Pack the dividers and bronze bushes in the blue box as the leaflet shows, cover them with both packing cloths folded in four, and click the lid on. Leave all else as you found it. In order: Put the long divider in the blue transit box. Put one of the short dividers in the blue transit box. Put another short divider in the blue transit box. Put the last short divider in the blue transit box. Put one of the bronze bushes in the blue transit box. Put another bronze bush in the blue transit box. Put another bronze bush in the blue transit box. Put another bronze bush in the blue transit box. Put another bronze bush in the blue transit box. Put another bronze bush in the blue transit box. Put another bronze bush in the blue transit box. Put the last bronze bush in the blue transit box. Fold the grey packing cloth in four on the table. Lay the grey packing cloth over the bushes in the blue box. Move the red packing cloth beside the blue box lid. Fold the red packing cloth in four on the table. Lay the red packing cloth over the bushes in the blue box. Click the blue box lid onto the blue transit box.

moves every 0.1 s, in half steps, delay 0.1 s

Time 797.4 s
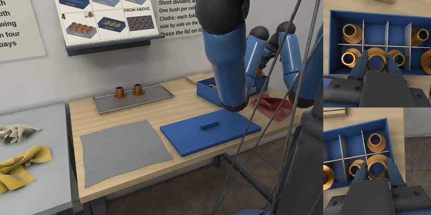C527 R620593529475587543586500551043e634596444 L584593508480586546592500539043e558585425

R500530497 L499530499
R500538497 L497538497
R500542497 L499542496
R500542497 L500542497
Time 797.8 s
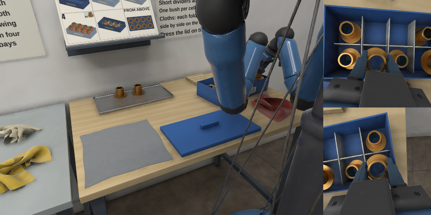C527 R620601529475587543586500551043e633597438 L584601508480586546592500539043e556587421

R500542497 L501542499
R500540497 L501540499
R500530497 L500530497
R500518497 L500520497
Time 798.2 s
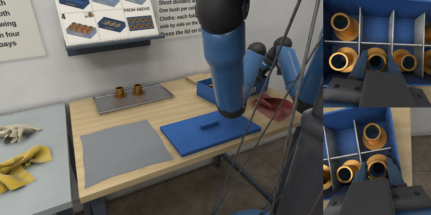C527 R620611529474587543586500551043e633598433 L584611508480586546592501539043e554589419

R500512497 L500512497
R500510497 L500510497
hold
L499498499
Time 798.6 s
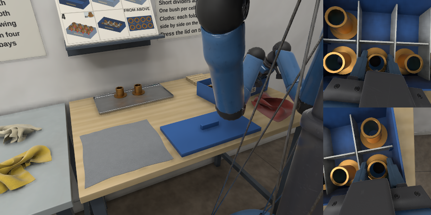C527 R620614529475587543586500551043e633598432 L584614508480586546592500539043e554589418

hold
hold
R500500500500500500514 L499500499500500500514
R500500500500500500505 L499500499500500500506
hold
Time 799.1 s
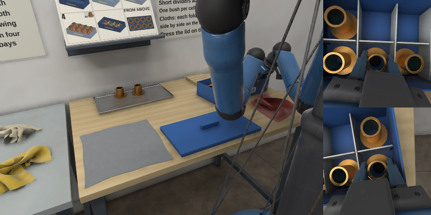C527 R620614529475587543586500551043e633598432 L584614508480586546592500539043e553590418

L500500500
hold
hold
hold
